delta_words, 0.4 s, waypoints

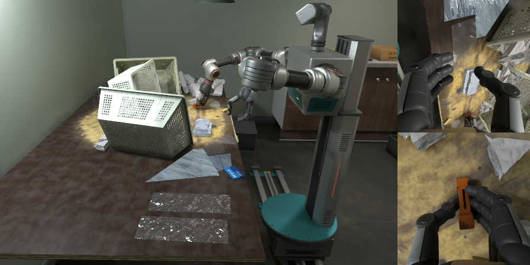R 14 634 1899, -33 93 17, 45 -1 89, 8, tips 0 -13 144, 23 11 146, 0 13 147, -23 11 146. L 176 508 1341, -47 88 1, -88 -47 1, 36, tips 0 27 144, 23 -26 147, 0 -26 147, -23 -26 147. Base. Camera 1429, 0 41 91, 100 -1 0

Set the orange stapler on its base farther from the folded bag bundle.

R down 12 near 1 tipaway 0 close 8t500509496i500498500m500493497r500498499 L right 0 open 1t500500500i500500500m500500500r500500500
